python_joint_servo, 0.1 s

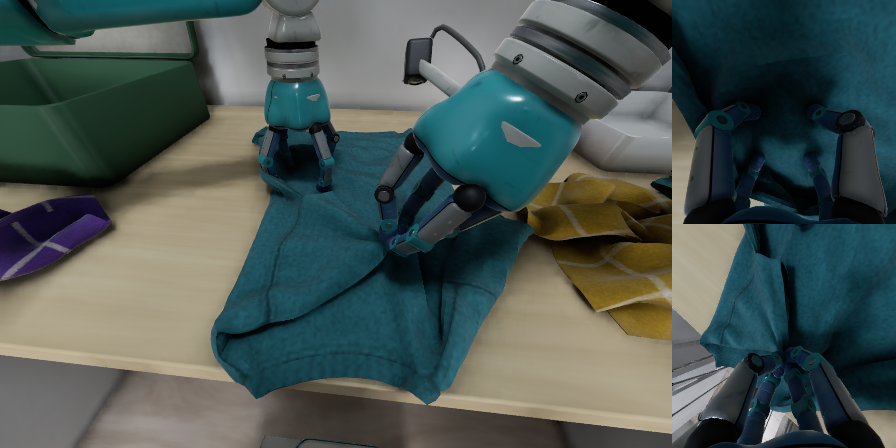R joints 61 39 -67 129 -115 74 20, 312 -33 852, 4 40 -91, -21 -89 -40, 0, tips 0 -6 124, 9 0 125, 0 5 127, -4 0 123. L joints 66 26 -61 84 -112 94 21, 480 84 814, 0 0 -100, 71 -71 0, 69, tips 0 41 124, 42 0 123, 0 -41 123, -42 0 123. Torso joints 402. Base. Head 5 42. Camera 160 7 1000, 74 7 -67, 9 -100 0
right.servo_j([1.072, 0.685, -1.168, 2.243, -2.000, 1.299, 0.344])
right.gripper.move(0.000)
right.move_thumb(0.000, -0.006, 0.124)
right.move_index(0.009, 0.000, 0.125)
right.move_middle(0.000, 0.005, 0.127)
right.move_ring(-0.004, 0.000, 0.123)
left.servo_j([1.160, 0.460, -1.063, 1.474, -1.959, 1.638, 0.362])
left.gripper.move(0.069)
left.move_thumb(0.000, 0.041, 0.124)
left.move_index(0.042, 0.000, 0.123)
left.move_middle(0.000, -0.041, 0.123)
left.move_ring(-0.042, 0.000, 0.123)
torso.move(0.402)
base.move(0.000, 0.000, 0.000)
head.move(0.089, 0.732)

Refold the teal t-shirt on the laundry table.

right.servo_j([1.037, 0.696, -1.191, 2.237, -2.037, 1.277, 0.323])
right.move_thumb(0.000, 0.023, 0.100)
right.move_index(-0.032, 0.000, 0.085)
right.move_middle(0.000, -0.041, 0.084)
right.move_ring(0.031, 0.000, 0.087)
left.servo_j([1.158, 0.461, -1.065, 1.471, -1.959, 1.637, 0.358])
left.gripper.move(0.072)
left.move_thumb(0.000, 0.042, 0.124)
left.move_index(0.042, 0.000, 0.124)
left.move_middle(0.000, -0.043, 0.123)
head.move(0.088, 0.730)
